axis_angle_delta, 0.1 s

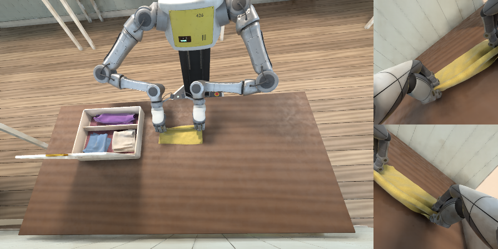R 537 -201 23, 17 0 -98, 98 0 17, 0, tips 17 42 135, 25 58 136, 7 57 135, -11 57 132. L 536 -2 24, 17 0 -99, -99 0 -17, 0, tips 17 -42 134, 25 -59 135, 7 -59 135, -11 -58 131. Base. Camera 997 13 999, -44 -7 -89, 1 100 -9

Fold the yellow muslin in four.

right position: -0.4 0.0 0.1; gripper: 0.2; thumb: 0.0 0.0 -0.1; index: 0.0 0.8 -0.1; middle: 0.0 0.4 0.0; ring: 0.0 0.4 0.0
left position: -0.4 -0.1 0.0; rotation: 0.68 0.65 -0.35 0.1; gripper: 0.5; thumb: -0.1 0.4 0.0; index: 0.0 -0.4 0.0; middle: 0.0 -0.4 0.0; ring: 0.0 -0.5 0.0
base: 0.0 0.0 0.0
